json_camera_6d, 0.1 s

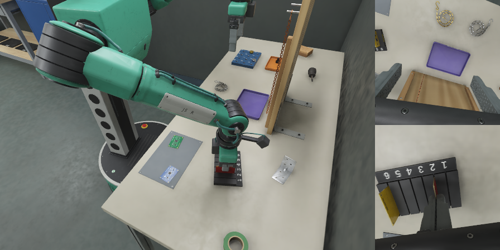R 119 130 710, 5 71 70, -11 70 -71, 0. L 162 -283 748, 6 71 70, 34 -68 65, 110. Camera 645, -6 -71 -70
{"right": {"position": [0.119, 0.130, 0.710], "rotation": [0.993, 0.040, -0.114, -0.109, 0.700, -0.706], "gripper": 0.000}, "left": {"position": [0.162, -0.283, 0.748], "rotation": [-0.938, -0.202, 0.281, 0.341, -0.676, 0.654], "gripper": 0.110}}

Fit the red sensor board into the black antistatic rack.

{"right": {"position": [0.119, 0.123, 0.704], "rotation": [0.993, 0.039, -0.115, -0.109, 0.699, -0.706], "gripper": 0.000}, "left": {"position": [0.162, -0.283, 0.748], "rotation": [-0.938, -0.201, 0.281, 0.341, -0.675, 0.654], "gripper": 0.110}}
